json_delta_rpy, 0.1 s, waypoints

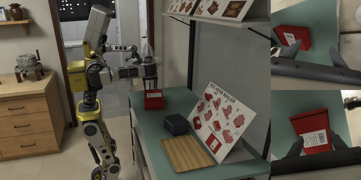R 430 30 156, 4 0 -100, -97 26 -4, 72. L 417 325 191, 14 -39 -91, 50 82 -27, 80. Base. Camera 51 -1357 754, 17 90 -39, 98 -21 -6

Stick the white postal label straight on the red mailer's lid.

{"right": {"position": {"x": -10.7, "y": -13.0, "z": 16.7}, "rotation": {"roll": -0.2, "pitch": 0.4, "yaw": 0.2}, "grip": 0.73}, "left": {"position": {"x": -0.4, "y": -0.2, "z": 0.6}, "grip": 0.72}, "base": {"forward": -0.2, "left": 0.1, "turn_left": 0.0}}
